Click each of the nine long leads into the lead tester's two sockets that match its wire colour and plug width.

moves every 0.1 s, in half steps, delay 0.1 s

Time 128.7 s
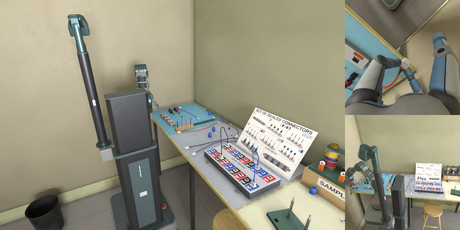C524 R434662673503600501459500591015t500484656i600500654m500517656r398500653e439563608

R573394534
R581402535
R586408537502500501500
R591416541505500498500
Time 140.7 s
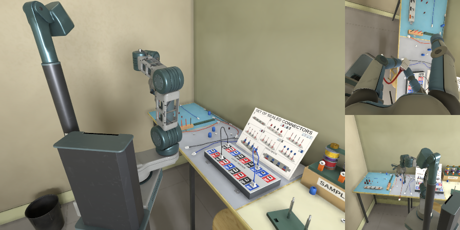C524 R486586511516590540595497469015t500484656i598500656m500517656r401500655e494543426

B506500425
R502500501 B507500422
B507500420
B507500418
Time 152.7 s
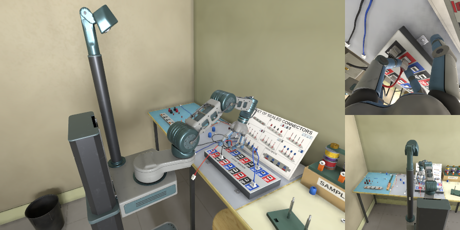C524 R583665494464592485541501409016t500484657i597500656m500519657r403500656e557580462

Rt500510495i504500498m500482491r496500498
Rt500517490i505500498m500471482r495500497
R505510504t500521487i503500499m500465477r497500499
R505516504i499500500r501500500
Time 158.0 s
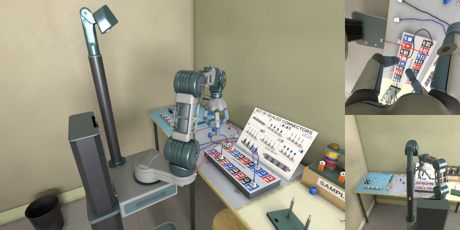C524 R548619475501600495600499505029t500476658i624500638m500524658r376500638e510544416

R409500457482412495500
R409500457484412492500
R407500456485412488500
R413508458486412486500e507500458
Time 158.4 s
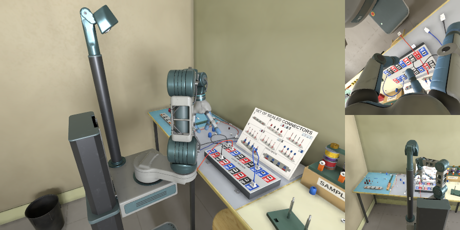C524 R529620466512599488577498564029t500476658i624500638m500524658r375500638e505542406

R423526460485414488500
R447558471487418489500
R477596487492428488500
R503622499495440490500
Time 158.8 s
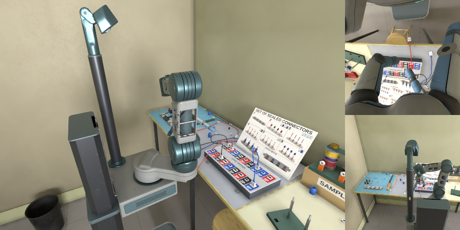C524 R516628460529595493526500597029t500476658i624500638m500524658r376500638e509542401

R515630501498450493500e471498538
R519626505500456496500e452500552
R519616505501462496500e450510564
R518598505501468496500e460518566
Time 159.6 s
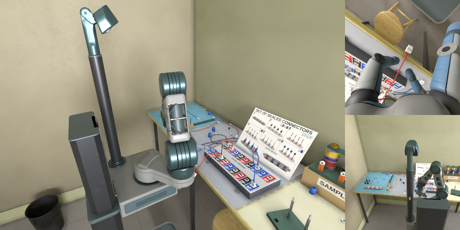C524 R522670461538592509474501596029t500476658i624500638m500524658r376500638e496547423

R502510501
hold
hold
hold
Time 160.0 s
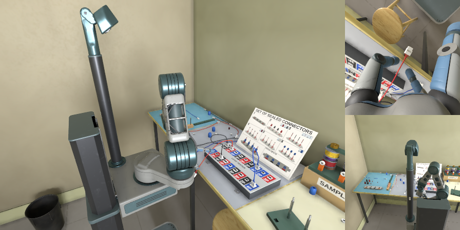C524 R522672461538592511471501596029t500476658i624500638m500524658r376500638e496548424

hold
R499508502496502499500
R499518502491504495500
R499530504488506491500
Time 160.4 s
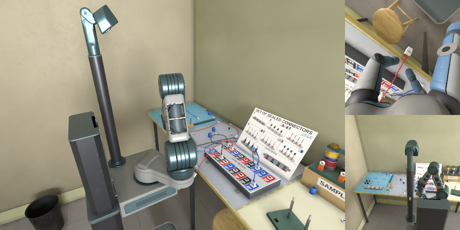C524 R522674461539592508473504596029t500476658i624500638m500524658r376500638e495549428

R498536506486506491500
R499536504486506491500
R499536504486506491500
R498532499492504493500
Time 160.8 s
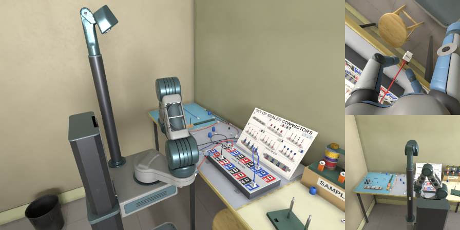C524 R522682462546589497478515596029t500476658i624500638m500524658r376500638e491557441

R499528497497502497500
R501520496
R501512498
R500506500
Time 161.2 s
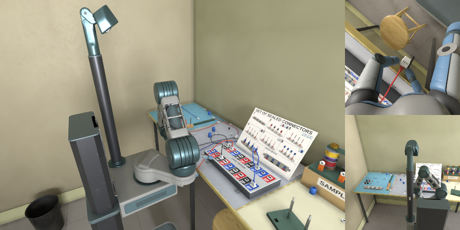C524 R522686462547588495479517596029t500476658i624500638m500524658r376500638e489561446

hold
hold
Rt500506500m500495500
hold
Rt500506500m500495500
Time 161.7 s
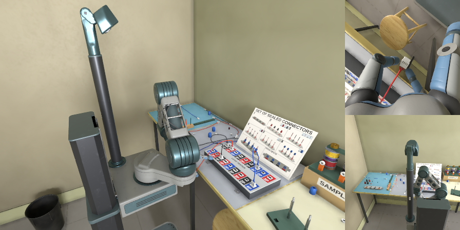C524 R522686462547588495479517596024t500479658i624500638m500522658r376500638e489561446

Rt500506499m500495500
Rt500503499m500497499
Rt500505497i498500501m500492496r502500502
Rt500507496i495500505m500487493r506500505
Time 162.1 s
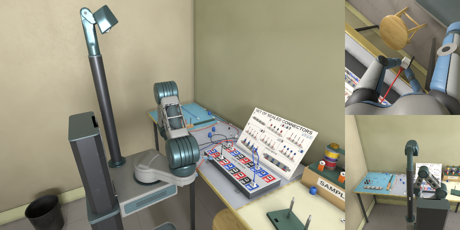C524 R522686461547588495479517596019t500483658i624500638m500521658r376500638e489561446

Rt500508496i493500506m500486493r507500506
Ri493500505r507500506
Ri493500505r507500505
Ri493500505r507500505
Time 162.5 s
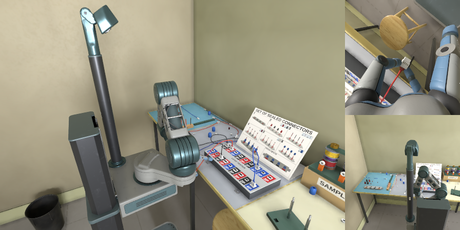C524 R522686462547588495479517596017t500484657i616500644m500519658r383500644e489561446

Ri493500505r507500505
Ri493500505r507500505
Ri493500505r507500505
R500494500i493500504r506500504
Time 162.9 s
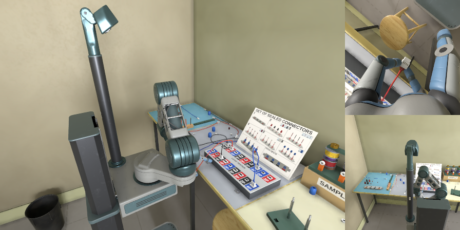C524 R522686462547588495479517596017t500484657i608500650m500519658r391500650e489561446

R500486500
R500474500r501500500
R500458500i496500502
R502440501i495500502
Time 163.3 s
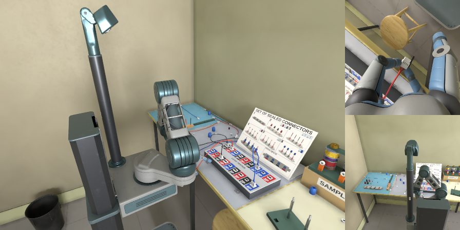C524 R522682462547588495479517596017t500484657i602500654m500519658r396500653e490557442

R507424503499500502500r503500502
R523410507502502511500m500486493r505500502
R543400512507502522500e557452385
R562400511510500530500e547464377
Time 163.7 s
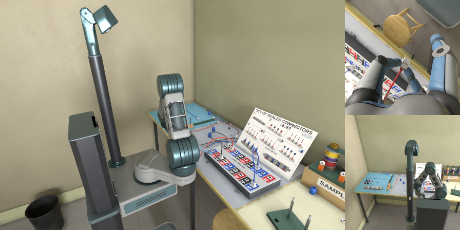C524 R525665463542591496478514597017t500484657i598500655m500519657r399500654e499546423

R579402506512496535500r503500501e531478390
R580432486511486528500e512488413
R569480449507472515500
R541534438505470504500
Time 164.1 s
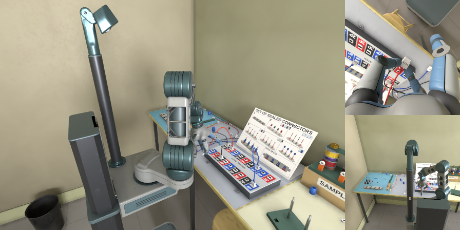C524 R540649461521598505470501595017t500484657i597500656m500519657r402500655e502543404

R514576458503482497500e504510512
R512584490502494494500e517520545
R532560510
R547534522501500496500
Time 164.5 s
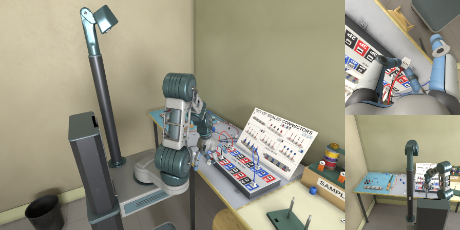C524 R545663455521597510459500591017t500484657i597500656m500519657r402500655e506546410

R547518522
R531514514
R515518506
R505516504
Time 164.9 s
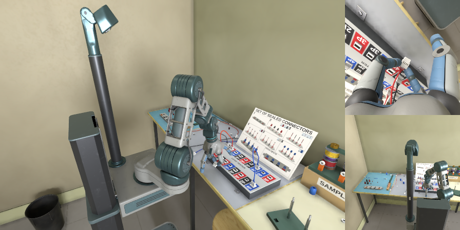C524 R553667458522597510459500591017t500484657i597500656m500519657r402500655e512549416

R499508502
hold
hold
hold
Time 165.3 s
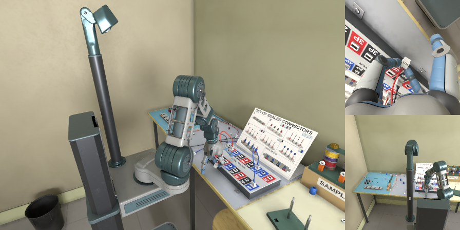C524 R553669458523597510459500591017t500484657i597500656m500519657r402500655e512549416

R500502500500502500500t500505498m500489495
R501506498501502498500t500504499i501500500m500491496r499500500
R501508498t500503499i504500499m500492497r497500499
R498508499i506500497m500493497r494500497
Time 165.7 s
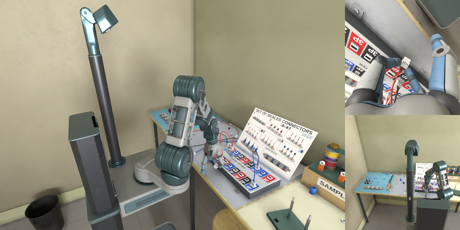C524 R553670458524597510460500591017t500483658i599500655m500519657r401500655e512549417

R500510500i508500496m500494497r492500496
R500512500t500503498i508500495m500495497r491500495
R500510500t500503499i508500495m500495498r492500495
R500510500499500502500i507500496m500495498r493500496
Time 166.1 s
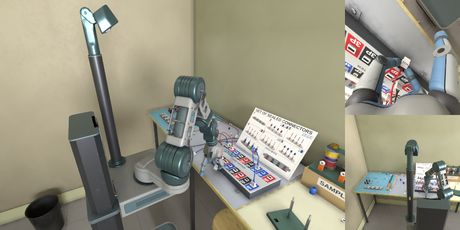C524 R553672458524597510460500591018t500483658i608500650m500520657r392500650e513550419

R500510500i505500496r495500496
R500512500i504500497r496500497
R500510500t500502499m500496498r497500498
R500508500i503500498r497500498
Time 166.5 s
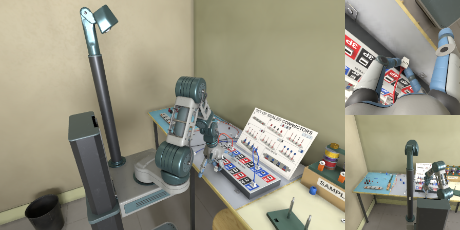C524 R553675458523597510460500591018t500483658i614500646m500520657r386500646e515551420

R500506500
R500504500
Rr499500499
hold
Ri501500499
hold
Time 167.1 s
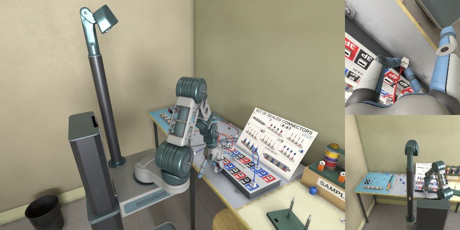C524 R553675458523597510460500591018t500482658i616500645m500519657r384500645e515552421

R500502500499500502500t500504498i499500501m500494498r501500501
R500504500i497500503r503500502
R498504499t500504498i495500504r504500503
R494502498i498500502r505500503
R493502495i501500499r504500503
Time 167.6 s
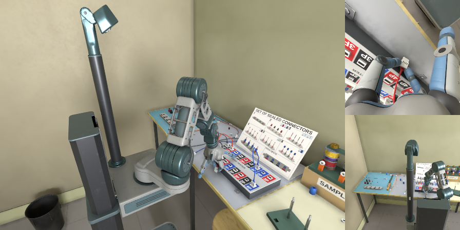C524 R553676458522597510460500591018t500483658i613500647m500519657r387500647e515552421

R491502495499500502500
R491502496
R493502497499500502500
R494502498
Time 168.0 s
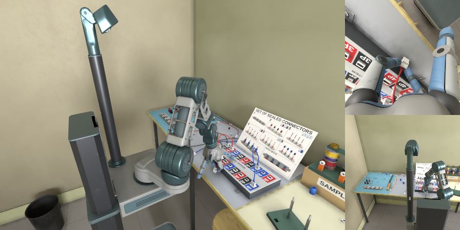C524 R551676457521597510460500592018t500483658i615500646m500519657r390500649e515551420

hold
hold
hold
R500498500t500506498m500491496r503500502
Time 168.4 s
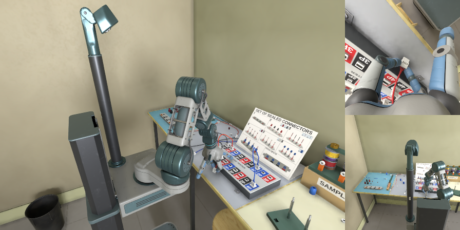C524 R551676457521597509460500592018t500483658i615500646m500519657r390500649e515551420

R500492500501500498500t500506497i498500501m500490495r506500503
R500490500i497500502r507500504
R500486500t500506497i496500503r507500504
R502478501499500502500i493500505r506500503
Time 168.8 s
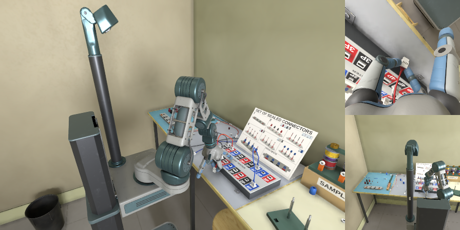C524 R551674457522597510460500592017t500483657i613500648m500519657r396500652e513550419

R504468501499500504500r505500503
R509466505502500494500i498500501
R517468506507500481500
R525466512514500469500
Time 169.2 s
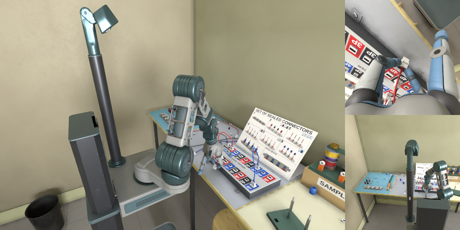C524 R552668458524596511460500591017t500483657i607500651m500519657r401500656e510548415

R537464516516500463500
R543476521513500471500
R545494522507500481500
R537502516504500491500
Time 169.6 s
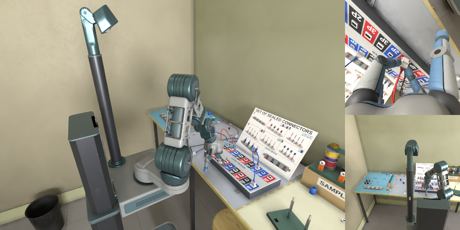C524 R561662461544588520460500591017t500483657i608500651m500519657r402500656e508548415

R522502509502500494500
R510502502
hold
hold
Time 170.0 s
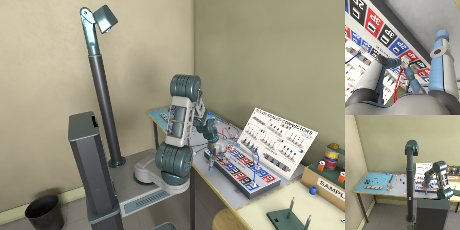C524 R565663463547586521460500591017t500483657i608500651m500519657r402500656e510548417

hold
hold
R501500503506506502500
R506500502511510504500
R507500503515512506500
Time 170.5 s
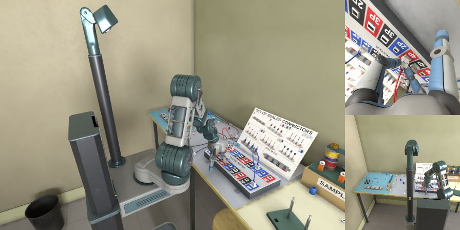C524 R565663464547586522462497592017t500483657i608500651m500519657r402500656e510548416

R507502503514512508500
R507502503513512505500
R507502503511508504500
R504506500507504503500
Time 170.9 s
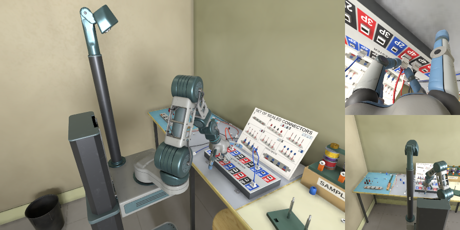C524 R567663464546585526470487595017t500483657i608500651m500519657r402500656e511549415

R502510501502502501500e501510503
R498510499494502498500
R492506499490500498500
R490504498486500497500
